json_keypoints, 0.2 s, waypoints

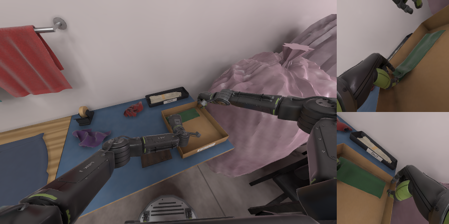R 646 -247 913, 21 4 -98, 93 31 21, 11, tips 15 29 124, 15 65 125, 7 44 74, -10 40 66, -21 39 59. L 582 -69 826, 53 19 -82, -84 4 -54, 11, tips 15 -29 124, 15 -65 125, 7 -44 74, -10 -40 66, -21 -39 60. Base. Head -3 46. Camera 105 -7 1424, 69 -3 -72, -5 -100 0
{"right": {"points": [621.4, -251.5, 1030.7, 631.9, -251.9, 910.2, 660.4, -242.5, 916.5], "thumb": [15.0, 28.7, 124.4], "index": [14.9, 65.1, 125.5], "middle": [6.5, 43.6, 74.5], "ring": [-9.8, 40.0, 66.1], "little": [-21.0, 39.4, 59.4]}, "left": {"points": [517.9, -92.3, 924.6, 569.0, -68.6, 817.5, 594.8, -69.7, 833.9], "thumb": [14.7, -28.7, 124.2], "index": [15.2, -64.8, 125.4], "middle": [6.6, -43.8, 74.2], "ring": [-9.8, -40.3, 66.2], "little": [-21.5, -38.6, 59.6]}, "base": [0.0, 0.0, 0.000], "head": [-0.050, 0.804]}

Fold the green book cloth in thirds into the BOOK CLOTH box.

{"right": {"points": [621.4, -251.3, 1030.7, 632.0, -251.7, 910.2, 660.2, -242.4, 916.5], "thumb": [15.0, 28.8, 124.4], "index": [14.6, 65.2, 125.5], "middle": [6.5, 43.8, 74.6], "ring": [-9.8, 39.9, 66.1], "little": [-21.2, 39.4, 59.3]}, "left": {"points": [517.9, -92.3, 918.4, 569.1, -68.7, 811.4, 594.8, -69.8, 827.8], "thumb": [14.4, -27.9, 124.2], "index": [15.0, -65.0, 125.3], "middle": [6.5, -43.2, 73.6], "ring": [-9.9, -40.3, 66.3], "little": [-20.9, -38.8, 58.9]}, "base": [-0.1, 0.2, 0.000], "head": [-0.052, 0.804]}
